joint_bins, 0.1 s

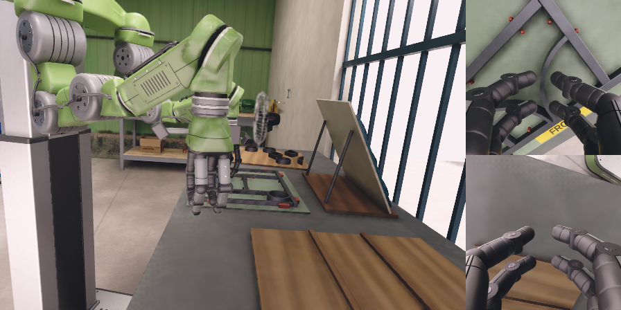R joints 23 7 87 21 115 154 -26, 522 -384 126, 0 0 -100, -47 88 0, 17, tips 18 -16 147, 18 17 147, -18 16 146, -18 -16 146. L joints -18 -23 96 37 56 -141 131, 468 69 51, 0 -1 -100, -53 -85 1, 14, tips 18 15 147, 18 -15 146, -18 -14 147, -18 14 146. Torso joints 678. Base. Camera 639 -847 314, -16 97 -21, 98 17 7

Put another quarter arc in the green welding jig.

128 128 128 128 128 128 128 34 128 128 128 128 128 128 128 128 128 128 128 128 128 128 126 129 126 130 126 28 128 128 128 128 128 128 128 128 128 128 128 128 128 128 128 128
